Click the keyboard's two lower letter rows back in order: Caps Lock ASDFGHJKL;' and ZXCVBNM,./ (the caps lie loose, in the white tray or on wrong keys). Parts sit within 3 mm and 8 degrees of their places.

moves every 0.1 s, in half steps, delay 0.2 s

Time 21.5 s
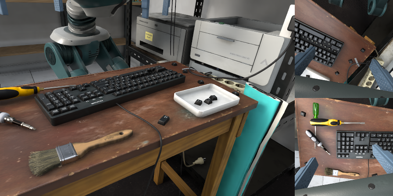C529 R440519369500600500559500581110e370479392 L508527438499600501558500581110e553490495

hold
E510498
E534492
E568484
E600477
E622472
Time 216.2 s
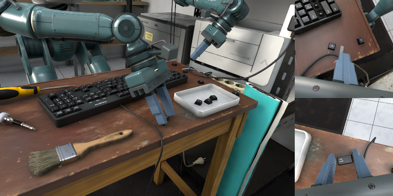C529 R516571349545585473448500415030e417522377 L546562441444583500498499600000e541511507

hold
hold
R500500500500500500496
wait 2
R500496500
R501488502
R500474506
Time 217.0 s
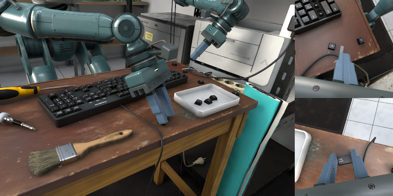C529 R516570349545585473448500415028e417522377 L546562441444583500498499600000e541511507

R500462516
R505458543500504500500
R508460574501510502500
R510472599500514500500
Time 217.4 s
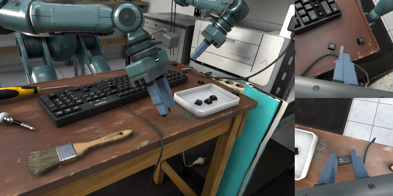C529 R516564354545585472447500415028e417520376 L546562441444583500498499600000e541511507

R511482609500516500500
R511492612501516502500e536498524
R512494613501516502500e542478519
R512498613500516500500e549468521
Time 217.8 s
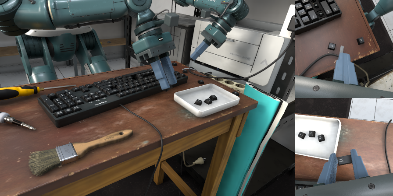C529 R519559379540585467437500423028e423521381 L546562441444583500498499600000e541511507

R512500613500516500500e554470530
R511502609503516500500e555476540
R510502602503516500500e554474546
R510504589500514500500e549474545
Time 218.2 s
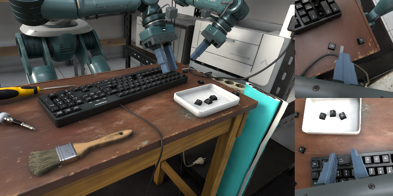C529 R522559403536585462428500431028e434516387 L546562441444583500498499600000e541511507

R508506574500510500500e541476539
R504510551e527488529
R503512531e515498521
R503510516
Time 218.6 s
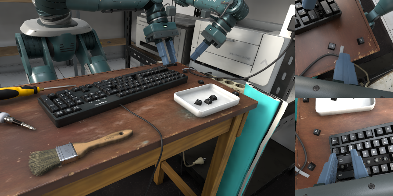C529 R523560417534585460424500435028e443511396 L546563441444583500498499600000e541511507

R501504507500500500500
R500500500
hold
hold
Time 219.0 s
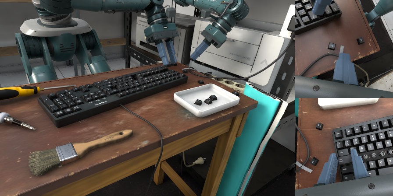C529 R523561419534585460424500435028e444511397 L546562441444583500498499600000e541511507

hold
R498512501
R497524503
R497524503
R498518501
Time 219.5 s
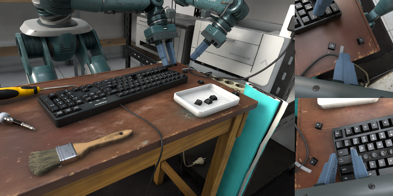C529 R523564419534585460424500436028e443512398 L546562441444583500498499600000e541511507

R500514500
R501508502500500500510
R500504500500500500505
hold
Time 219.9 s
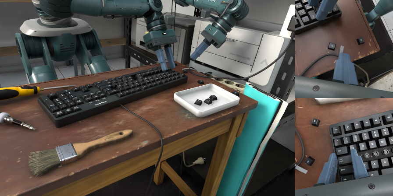C529 R523567419534585460424500436028e443514398 L546562441444583500498499600000e541511507

hold
hold
R500496500
R500492500
R500488500
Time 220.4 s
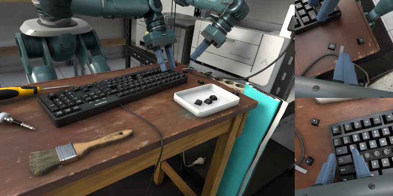C529 R523566419534585460424500436033e443514398 L546562441444583500498499600000e541511507

R500488500
R500492500
hold
hold
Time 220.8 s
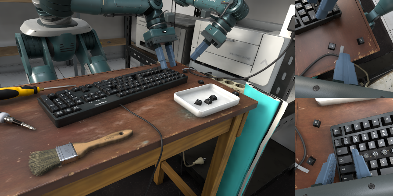C529 R523564419534585460424500435033e443513398 L546562441444583500498499600000e541511507

hold
R500502500500500500467
R500504503
R500504503
R498506501
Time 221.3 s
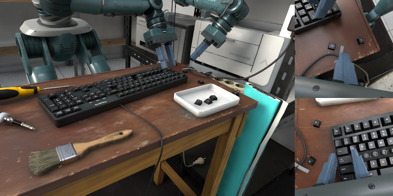C529 R523565419534585460424500435016e443513398 L546562441444583500498499600000e541511507

R500508500
R500514500
R500530500
R500542500
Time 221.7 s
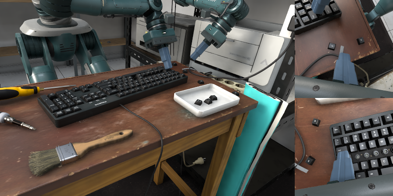C529 R523567419534585460424500435000e443514398 L546562441444583500498499600000e541511507

R500544500
hold
hold
hold
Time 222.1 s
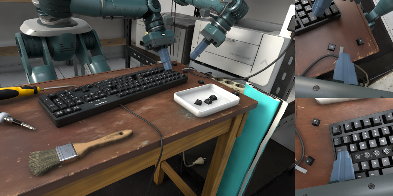C529 R523567419535584458424500436000e443514399 L545562441444583499498500600000e540510507

R500528500
R500512500
R500498500
R499484498
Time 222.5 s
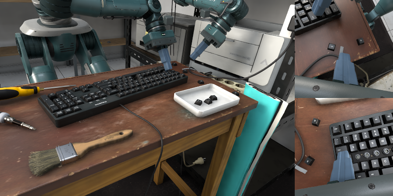C529 R523567419534584459424500436000e443514399 L546563441444583500498499600000e541511507

R489470491
R476466481
R452470465501490502500
R432476450501480502500
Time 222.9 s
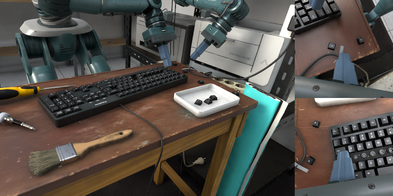C529 R519561417534585460424500435000e442512395 L546562441444583499498499600000e541511507

R418484438501472502500
R410490435501466502500
R410494435503464503500
R410496435501462504500
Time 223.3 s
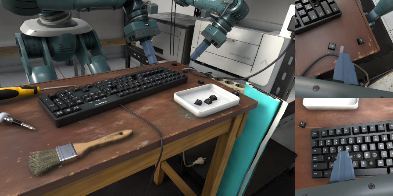C529 R501557404541586469440500420000e424510375 L546562441444583500498499600000e541511507

R409496433500462503500
R407498434501462502500
R409498436503462503500
R410498435501462504500
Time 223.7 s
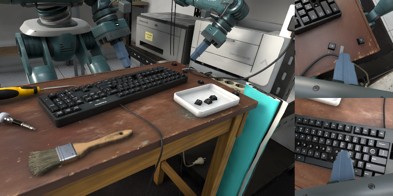C529 R482557389547587483465500406000e395505361 L546562441444583500498499600000e541511507

R410498435500464503500e370454492
R409498436500464503500e376456506
R409498436500462503500
R409500436500462503500
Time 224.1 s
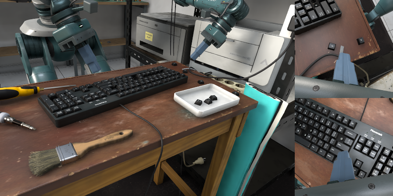C529 R462556375548588496492500400000e367497360 L546562441444583499498499600000e541511507

R409500433500462503500
R409500433500462503500
R409500433500462503500
R409502436498460504500
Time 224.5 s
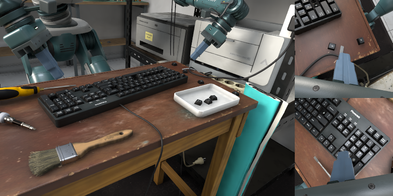C529 R442556361546588509520500402000e346491366 L546562441444583499498499600000e541511507

R410500437498460504500
R409500436500462503500
R407502434498462501500
R409504436497462503500
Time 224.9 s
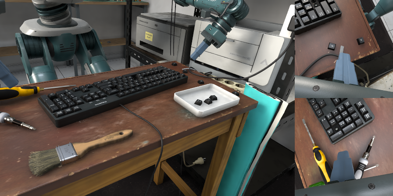C529 R425555349541589520543500410000e337489371 L546562441444583500498499600000e541511507

R417502442497468503500
R429502450498474501500
R444506459500484503500
R460508468
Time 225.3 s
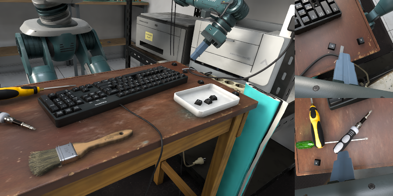C529 R406556336534590528563500422000e335489372 L546562441444583500498499600000e541510507

R479504484498498501500
hold
R500500500
R500500500500500500500
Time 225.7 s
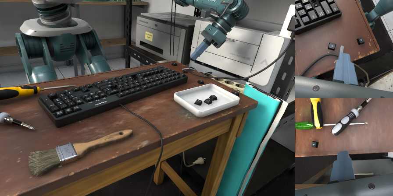C529 R401557332533590528565500424000e336489372 L546562441444583500498499600000e541510507

hold
R500500500500502500500
R499494508500518500500
R500488518500536500528
R499492524498552501500
R499500524498564501500
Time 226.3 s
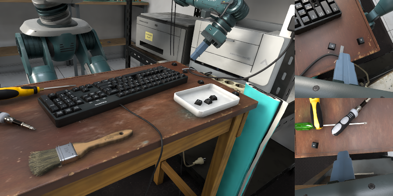C529 R401556334535590525558500419000e332487375 L546562441444583500498499600000e541510507

R497504524500570500500
R497504524501570502500
R497504524501570502500e467486536
R498506523501570502500e472490532
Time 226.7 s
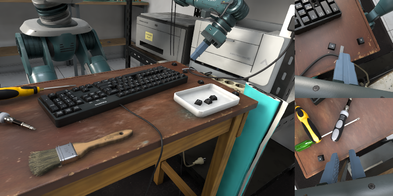C529 R400556339542591503508500400028e323483384 L546562441444583500498499600000e541511507

R497506521501570502500e478494524
R495508522501572502500
R494508524501572502500
R492510525501572502500
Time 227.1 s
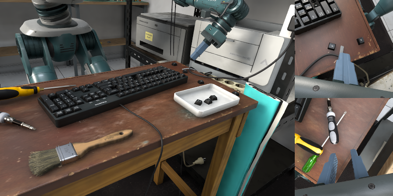C529 R399557343538591485464500407028e318481390 L546562441444583499498499600000e541510507

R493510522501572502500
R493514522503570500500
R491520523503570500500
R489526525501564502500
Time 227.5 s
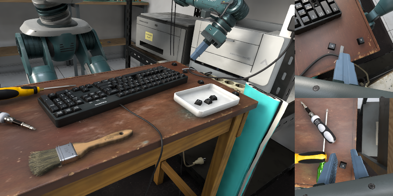C529 R398560349523592468418500443028e319482389 L546562441444583500498499600000e541511507

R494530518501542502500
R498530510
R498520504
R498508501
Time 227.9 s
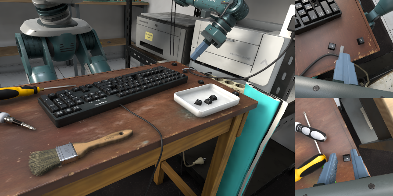C529 R397566353511592463404500470028e323484384 L546562441444583500498499600000e541511507

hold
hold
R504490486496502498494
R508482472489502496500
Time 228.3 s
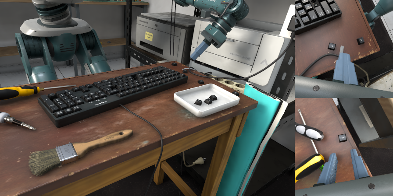C529 R396567353511592463404500470028e323484384 L546562441444583500498499600000e541511507

R510486460485502495500
R511494451482502494500
R509504461485502495500
R506512476490502498500
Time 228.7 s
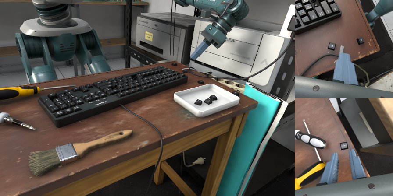C529 R398564345514588454404500472022e324485383 L546562441444583500498499600000e541511507

R502510490
R500504497
hold
hold
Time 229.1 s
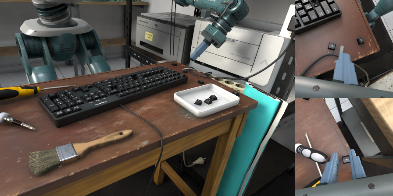C529 R399566342514585450404500473022e325486381 L546562441444583500498499600000e541511507

R500510500
R500520500
R498522501
R500518500
R500512500
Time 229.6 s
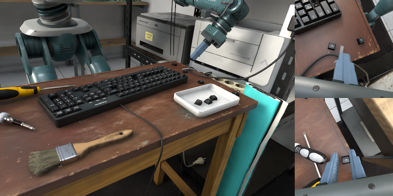C529 R399568342514585450404500473022e326487380 L546562441444583500498499600000e541511507

R500508500
hold
hold
R500500500500500500496
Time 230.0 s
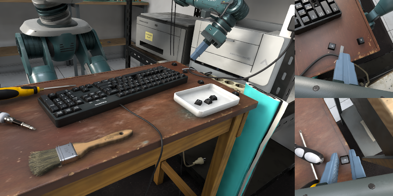C529 R399571342514585450404500473022e327487380 L546562441444583500498499600000e541511507

hold
R500500500500500500496
hold
R500500500500500500496
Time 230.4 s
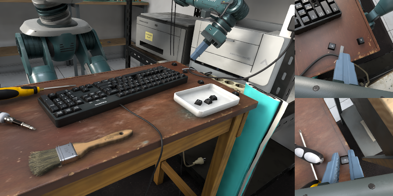C529 R399571342514585450404500473016e327487380 L546562441444583500498499600000e541511507

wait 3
R500494500
R500488500
R507476505
R520464512500498500500
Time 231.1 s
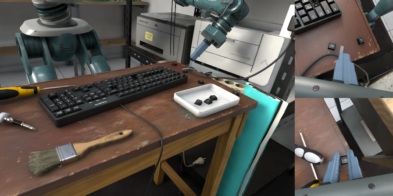C529 R399570342514585450404500473015e326487380 L546562441444583500498499600000e541511507

R547462528500486500500
R576470546500472500500
R593478557500460500500
R600484562500452500500e547516460
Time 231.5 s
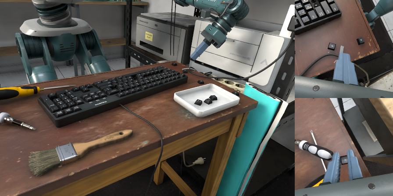C529 R409562348519585451407500463015e328488378 L546562441444583500498499600000e541511507

R601490564500448500500
R603492562499448498500
R603496565502448499500
R603496565502446499500
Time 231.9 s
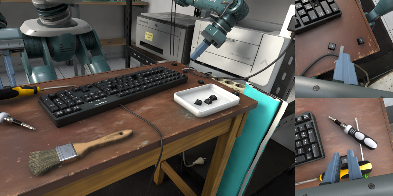C529 R431560361535585461427499432015e341492369 L546562441444583500498499600000e541511507

R601496564500446500500e582512464
R600496565500448500500e588510467
R600498565500448500500e594506472
R601500566502446499500
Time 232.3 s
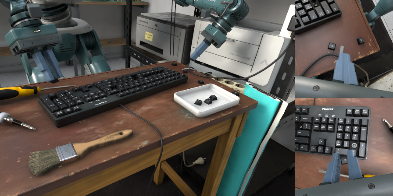C529 R450559374546586476455499411015e359495361 L546562441444583500498499600000e541510507

R600498565500446497500
R600498565500448497500
R600500565500448500500e607494499
R600500565500446500500e610490506
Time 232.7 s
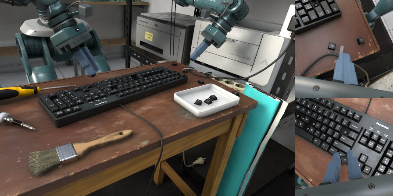C529 R475559390552585499498500400015e380497358 L546562441444583500498499600000e541511507

R598500563500446500500e611492516
R597502565500448500500
R596502563499450498500
R590502560499452498500
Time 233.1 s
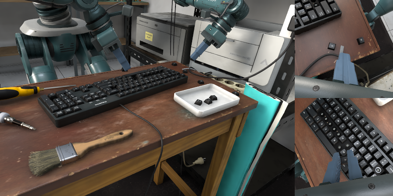C529 R497559404548586520537500407015e405495361 L546562441444583500498499600000e541511507

R578504552500460500500
R565506542500472500500
R546508529500486497500
R530510519
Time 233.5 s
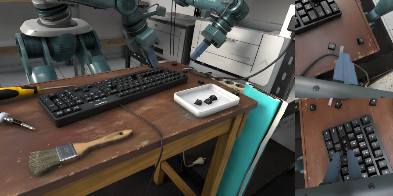C529 R513560414541586532561501421015e423499371 L546562441444583500498499600000e541511507

R515508508
R504502502500500500500
R500500497
hold
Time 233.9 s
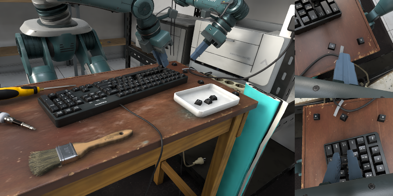C529 R518561418540585533564500423015e427500374 L546562441444583500498499600000e541511507

R500502500
R503512500
R504522499
R503522500
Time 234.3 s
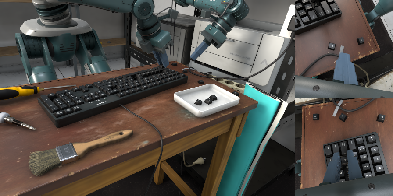C529 R518562418540585534564500423015e427501374 L546562441444583500498499600000e541511507

R500516500
R500512500
R500510500500500500510
R500506500500500500504
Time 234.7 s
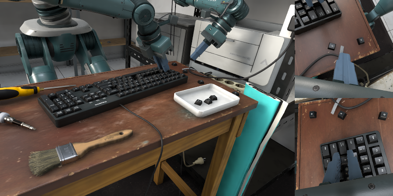C529 R519566418540585534564500423015e428503375 L546562441444583500498499600000e541511507

hold
hold
R499502498
R499498498
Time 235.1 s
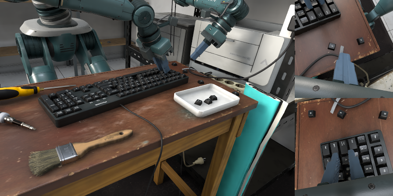C529 R519566418541585534564500423019e428503375 L546562441444583500498499600000e541511507

R499494498
R500490500
R500488500
hold
R500496500
